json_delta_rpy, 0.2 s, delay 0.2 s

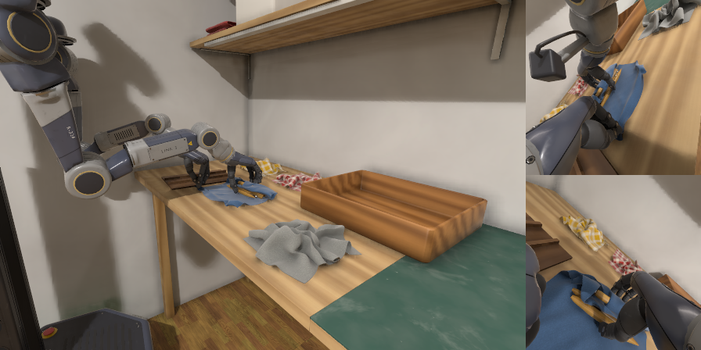R 584 -63 786, 19 5 -98, 94 26 20, 57, tips 16 11 125, 21 83 126, 4 84 125, -12 79 122, -27 80 109. L 451 17 785, 5 -2 -100, -88 47 -5, 0, tips 13 -48 122, 22 -48 125, 3 -46 125, -13 -47 122, -28 -49 109. Base. Camera 226 -893 1070, 44 86 -27, 89 -46 1

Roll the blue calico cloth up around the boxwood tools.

{"right": {"position": {"x": -0.1, "y": 0.5, "z": 0.4}, "rotation": {"roll": 0.1, "pitch": 0.6, "yaw": 0.0}, "grip": 0.45}}
